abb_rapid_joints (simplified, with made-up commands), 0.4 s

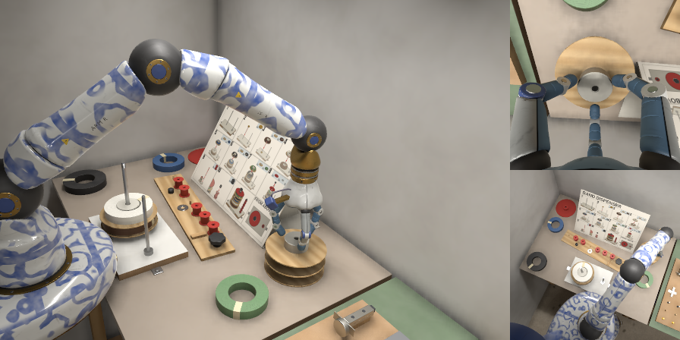R joints 12 47 -8 75 7 58 -85, 599 -161 94, -1 0 -100, 43 90 0, 59, tips 0 -38 146, 32 18 146, -32 18 146. Torso joints 582. Base. Camera 55 -776 676, 50 74 -46, 84 -54 4
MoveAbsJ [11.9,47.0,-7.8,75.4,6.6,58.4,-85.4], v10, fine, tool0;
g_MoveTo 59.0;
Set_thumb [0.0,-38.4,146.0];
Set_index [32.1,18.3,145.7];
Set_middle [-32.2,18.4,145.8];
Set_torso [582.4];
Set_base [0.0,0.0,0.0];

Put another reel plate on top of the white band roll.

MoveAbsJ [12.0,47.6,-7.7,75.8,6.7,57.2,-85.4], v30, fine, tool0;
g_MoveTo 51.3;
Set_thumb [0.0,-32.6,146.8];
Set_index [32.6,19.0,146.4];
Set_middle [-26.4,15.6,146.6];
